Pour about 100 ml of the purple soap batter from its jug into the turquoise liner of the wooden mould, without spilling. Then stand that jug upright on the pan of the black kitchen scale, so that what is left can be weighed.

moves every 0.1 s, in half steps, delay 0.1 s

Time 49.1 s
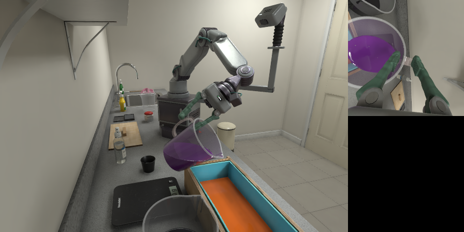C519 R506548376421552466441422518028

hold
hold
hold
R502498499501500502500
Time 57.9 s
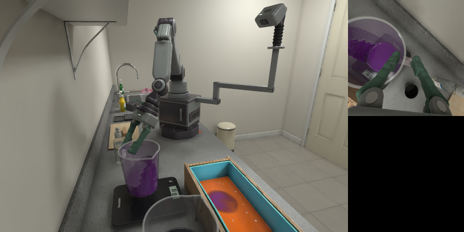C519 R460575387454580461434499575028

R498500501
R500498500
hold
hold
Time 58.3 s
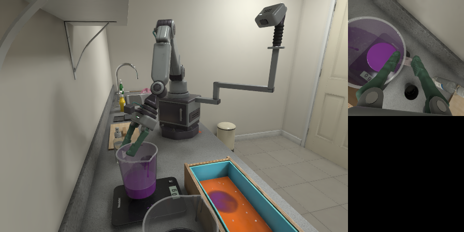C519 R460576388454580461434499575028

hold
hold
hold
R500498500497500499500
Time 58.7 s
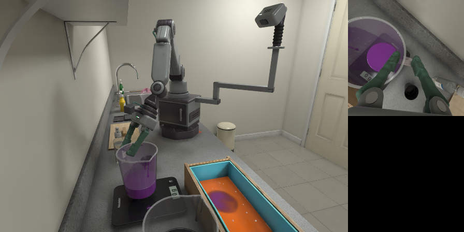C519 R460576388454580461434499575028

hold
hold
hold
hold
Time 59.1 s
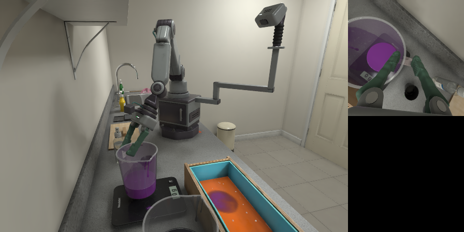C519 R460576388454580461434500575028

R501502497
R501508497
R501516497499500498500
R501522497
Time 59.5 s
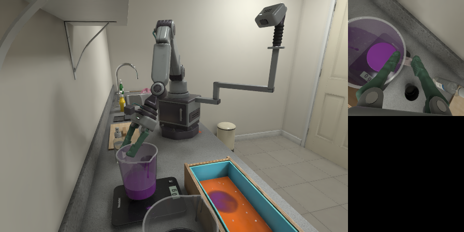C519 R460577387454580461434499575028

R498524496
R499522498
R499516498
R502514499
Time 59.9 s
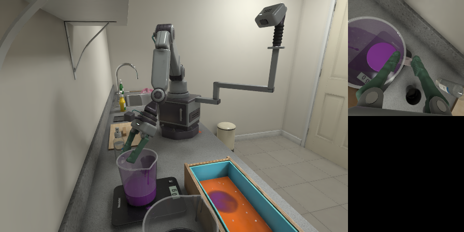C519 R460583387454580461434500576028

R502508499
R501506502
hold
hold
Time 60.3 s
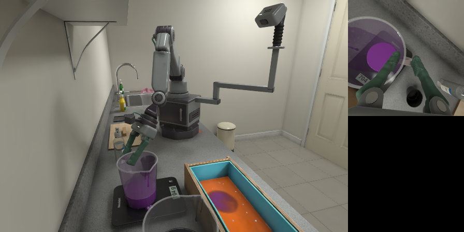C519 R460584387454579460434500576028

hold
hold
hold
R503506501501500497540
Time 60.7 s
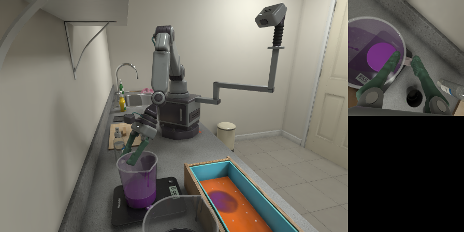C519 R460584387454579460434500576028

R501508502502500499540
R500508500503500501540
R500502500500500500540
R501500502500500500537
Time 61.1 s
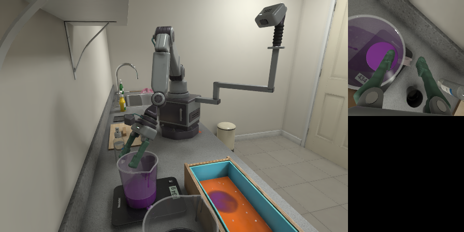C519 R460585387454580461435500576063

hold
R500500500
R500494500
R503488501
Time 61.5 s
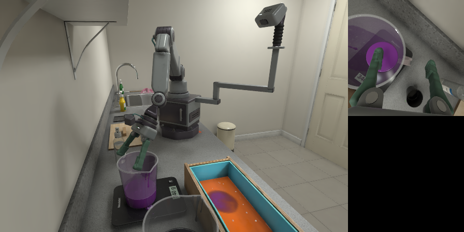C519 R460585387454580461435500576100

R504474503
R504458503
R504444505
R507438505
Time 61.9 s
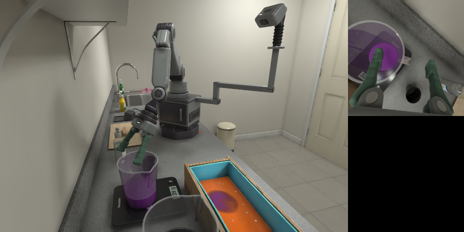C519 R460578387454580461435500576100

R511434508
R514430511
R518430514
R521436516
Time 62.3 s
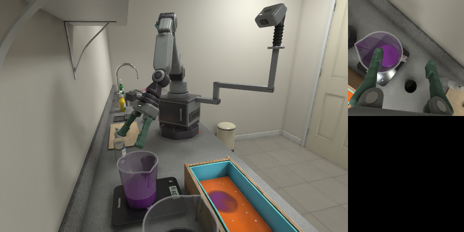C519 R463565389454580461435500576100

R519448516
R512464512
R508482507
R504494503
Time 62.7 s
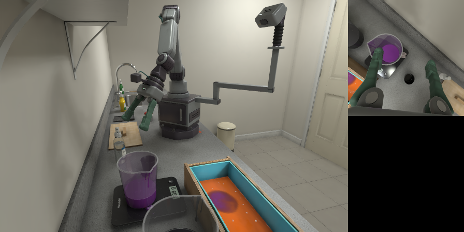C519 R466554392454580461434500576100

hold
hold
hold
hold
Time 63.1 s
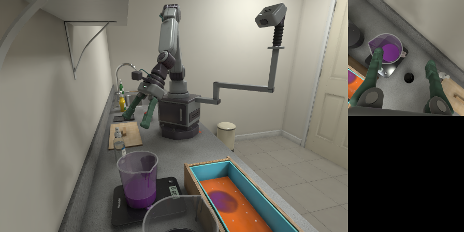C519 R467553393454580461435500576100

hold
hold
hold
hold
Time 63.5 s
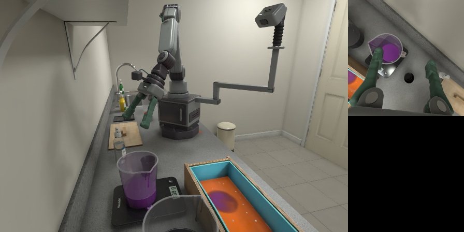C519 R467553393454580461435500576100

hold
hold
hold
hold
